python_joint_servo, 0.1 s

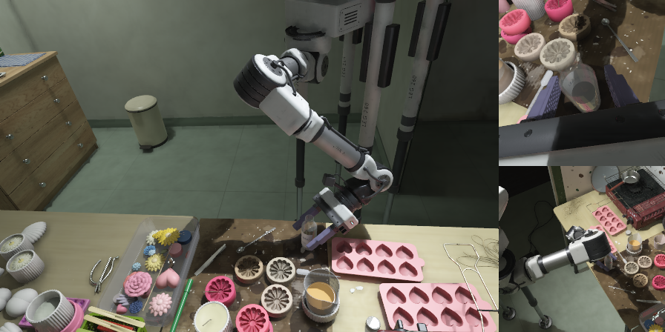R joints -23 109 -129 121 64 -103 -19, 563 312 48, 84 -22 -50, -26 -96 -1, 60. Torso joints 551. Camera 930 678 682, -42 -67 -61, -79 60 -11
arm.servo_j([-0.404, 1.900, -2.260, 2.116, 1.113, -1.801, -0.329])
arm.gripper.move(0.060)
torso.move(0.551)

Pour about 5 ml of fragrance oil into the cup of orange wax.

arm.gripper.move(0.031)
